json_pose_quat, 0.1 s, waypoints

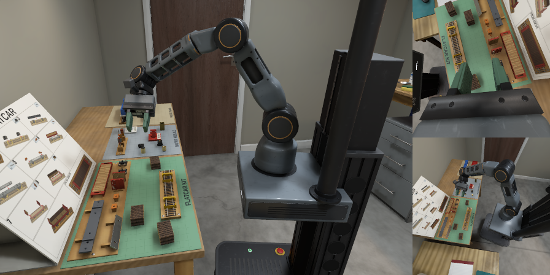R 521 55 158, -4 77 -64, 100 8 4, 40. Base. Camera 274 815 477, 3 -91 -42, -100 -4 1
{"arm": {"position": [0.521, 0.055, 0.158], "rotation": [0.300, -0.608, -0.671, -0.301], "gripper": 0.040}, "base": [0.000, 0.000, 0.000]}

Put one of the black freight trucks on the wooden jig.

{"arm": {"position": [0.550, 0.083, 0.130], "rotation": [0.315, -0.571, -0.714, -0.254]}, "base": [0.000, 0.000, 0.001]}
